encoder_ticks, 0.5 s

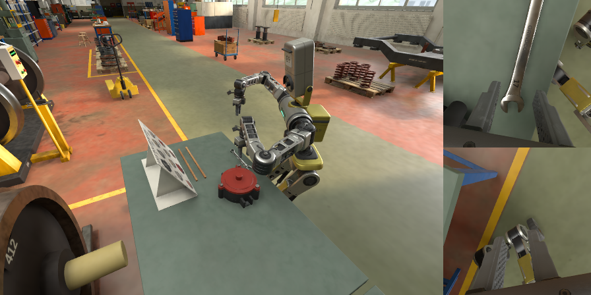R joints 118 67 -106 121 -76 93 75, 358 -269 129, 0 0 -100, -37 -93 0, 26. L joints 84 47 -80 129 -90 97 22, 325 146 68, 0 0 -100, -87 -50 0, 40. Torso joints 358. Base. Camera 404 1086 774, 4 -82 -58, -100 -6 0
3390,2808,839,3430,1185,3102,2904,26,3005,2583,1135,3520,1029,3150,2296,40,358,0,0,2048

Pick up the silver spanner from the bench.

3390,2808,839,3430,1185,3102,2904,26,2935,2588,1085,3519,929,3100,2287,40,358,0,0,2048
